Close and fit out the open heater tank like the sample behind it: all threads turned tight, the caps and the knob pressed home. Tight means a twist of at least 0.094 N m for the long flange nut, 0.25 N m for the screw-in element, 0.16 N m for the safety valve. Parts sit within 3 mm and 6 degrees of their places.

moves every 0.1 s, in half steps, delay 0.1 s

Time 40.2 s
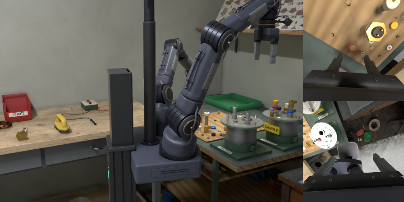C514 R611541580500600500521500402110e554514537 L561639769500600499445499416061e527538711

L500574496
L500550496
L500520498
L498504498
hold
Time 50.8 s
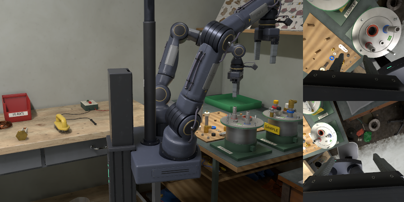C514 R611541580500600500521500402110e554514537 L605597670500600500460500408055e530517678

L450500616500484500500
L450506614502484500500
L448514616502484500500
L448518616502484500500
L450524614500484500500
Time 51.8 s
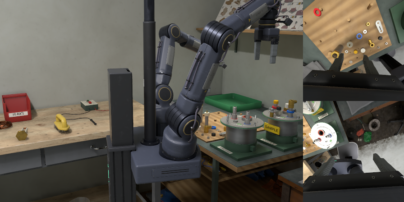C514 R611541580500600500521500402110e554514537 L579607731500600500487500401055e521519688

L463568583502488500500
L471570562500492498500
L483558535500496498500
L493540513
L498520500
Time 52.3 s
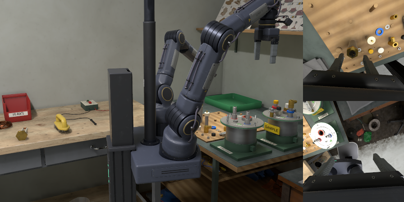C514 R611541580500600500521500402110e554514537 L571624750500600499496499400055e528526697

hold
L498498498
hold
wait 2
L498496496
hold
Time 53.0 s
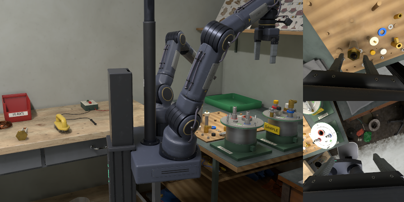C514 R611541580500600500521500402110e554514537 L571626750500600500496500400055e528527698

hold
hold
L500516498
L500532496
L498532496
L498522498
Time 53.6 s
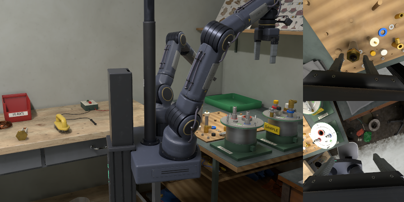C514 R611541580500600500521500402110e554514537 L571630750500600500496500400055e529528699

L498510498502502500500
hold
L498498498500500500500
hold
L500498500500500500460
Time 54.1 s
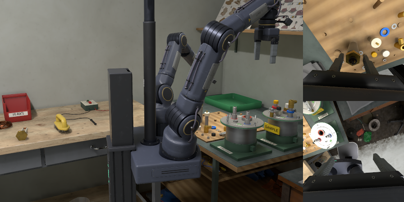C514 R611541580500600500521500402110e554514537 L571633750500600500495500400055e530529700

L500498498500500500460
L498498498500500500460
hold
L498498498500500500460
L498498498500500500462
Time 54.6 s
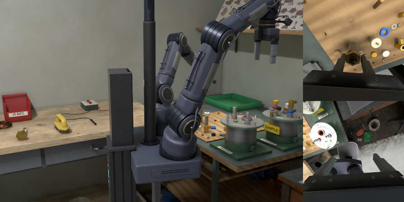C514 R611541580500600500521500402110e554514537 L571633750500600500495500400038e531529700

hold
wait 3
L498478498
L498454498
L500418498
L498392498
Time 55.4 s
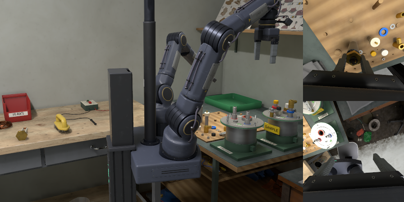C514 R611542580500600500521500402110e554514537 L571629750500600500495500400038e529528699

L498376498
L503376494
L522386478500492500500
L542398457500484500500
L562418435500478500500
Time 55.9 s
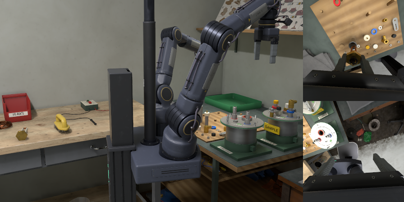C514 R611541580500600500521500402110e554514537 L573599748500600500497500400038e522521692

L573432422500474500500
L576446412500470500500
L572454406500468500500
L571462400500468500500
L565468395500468500500
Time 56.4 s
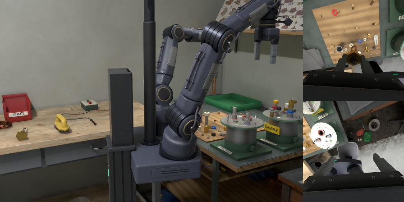C514 R611542580500600500521500402110e554514537 L591583729500600500522500402038e525519686

L561472393500466498500
L556476388498466498500
L548482386498466500500
L542486383500464500500
L537492377500464500500
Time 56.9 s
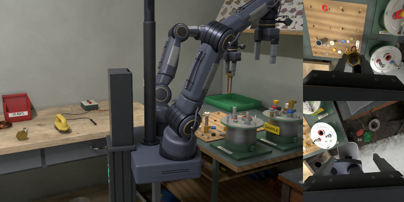C514 R611541580500600500521500402110e554514537 L607576700500600500550500413038e532518679

L531496376500466498500
L525502376500466498500
L519508375498466500500
L511520376498466500500
L506530382500468500500
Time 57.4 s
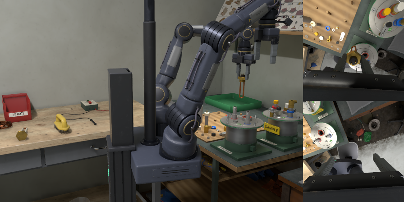C514 R611542580500600500521500402110e554514537 L616577668500600500574500433038e537517669

L501544396500472500500
L499552422498480498500
L498548456498488498500
L496538482
L496520498
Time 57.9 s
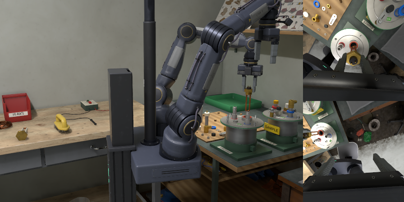C514 R611542580500600500521500402110e554514537 L617588644500600500587500450038e541517661

L498504502500500500500
hold
hold
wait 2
L496498502
hold
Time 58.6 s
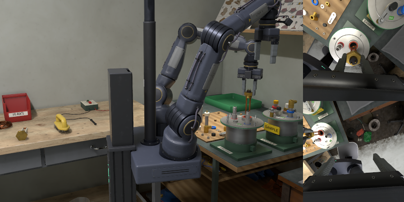C514 R611542580500600500521500402110e554514537 L617591644500600500587500451038e542517661

hold
hold
L498510500
L498526500
L496540500
L496550500
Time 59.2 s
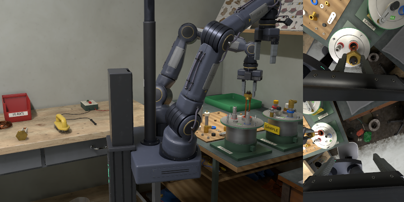C514 R611542580500600500521500402110e554514537 L617594644500600500587500451038e542517661

L496554500
L498554502
L498552502
L498552500
L498544500
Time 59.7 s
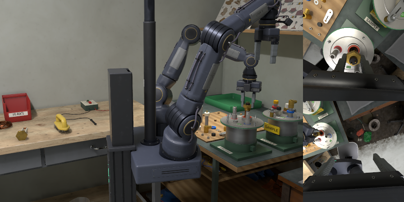C514 R611542580500600500521500402110e554514537 L616608644500600500587500451038e546519661

L498534500
L498524500
L498516500
hold
hold
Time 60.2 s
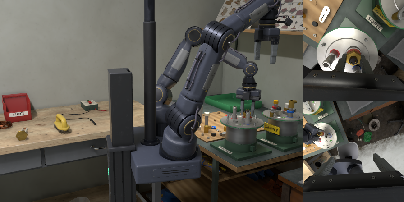C514 R611542580500600500521500402110e554514537 L616617644500600500587500451038e549521660

L498500500500544500500
L498500500500588500500
L498500500500608500500
L498500500500610500500
L498500500500610500500
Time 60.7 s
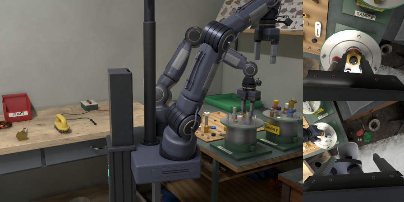C514 R611542580500600500521500402110e554514537 L616618644500600500552500415038e550522664

L498500500500610500500
L498500500500612500500
L498500500500608500500
L498500500500610500500
L498500500500612500500
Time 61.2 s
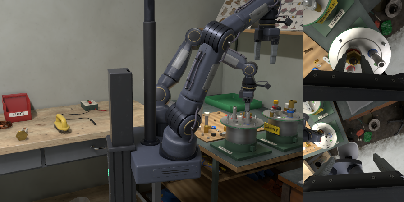C514 R611542580500600500521500402110e554514537 L616618644500600500457500410038e551524671

L498500500500610500500
L498500498500610500500
L498500498500610500500
L496500498500610500500
L496500498500612500500
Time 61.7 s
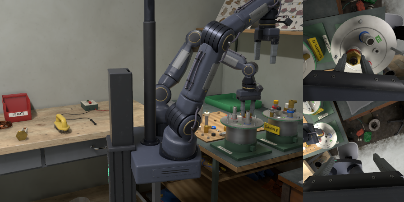C514 R611542580500600500521500402110e554514537 L616618644500600500401500488038e553528677

L496500500500602500500
L496500500500564500500
L496500500500524500500
hold
hold
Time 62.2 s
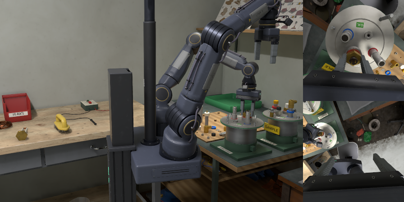C514 R611542580500600500521500402110e554514536 L616618644500600500416500555038e554530681

L498498500500500500500
hold
hold
hold
L498498500500500500516
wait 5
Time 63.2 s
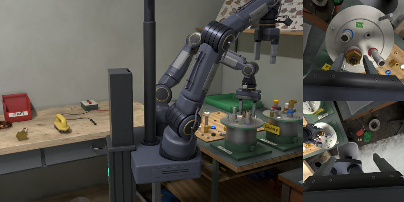C514 R611542580500600500521500402110e554514537 L616618644500600500417500555054e554530681

L498500500500496500500
L498500500500462500500
L496500498500418500500
L496498498500392500500
L498498500500386500500
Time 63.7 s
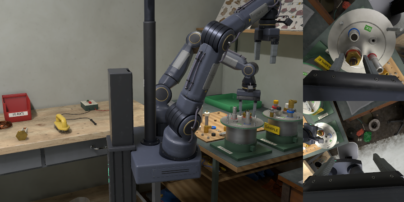C514 R611542580500600500521500402110e554514537 L616618644500600500402500519054e553529680

L500498502500386500500
L498498500500384500500
L498498500502384500500
L498498500502384500500
L498498500500384500500
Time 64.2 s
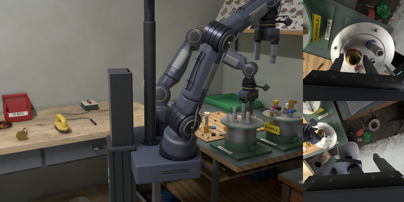C514 R611542580500600500521500402110e554514537 L616618644500600500435500424054e552525672

L498498500500384498500
L498500502500386500500
L496498500500386500500
L498498500500384500500
L498498500500384500500
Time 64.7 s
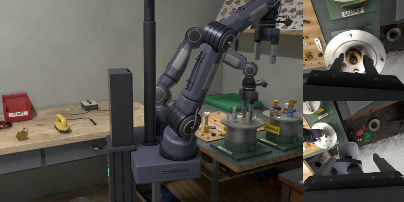C514 R611542580500600500521500402110e554514537 L616618644500600500532500405054e550522665

L498500500500382500500
L498498500500384498500
L498498500500386498500
L496498500500386500500
L498500500500384500500
